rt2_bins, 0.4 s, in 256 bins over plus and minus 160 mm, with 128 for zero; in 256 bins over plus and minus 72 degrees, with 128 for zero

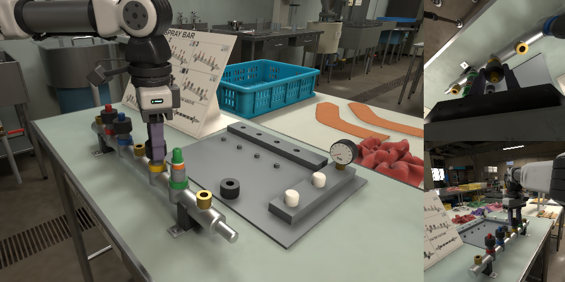R 556 32 107, -1 0 -100, 53 85 0, 37. Base. Camera 262 -335 351, 70 56 -45, 63 -78 1

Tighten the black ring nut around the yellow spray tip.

0 128 128 128 128 128 129 130 128 128 128
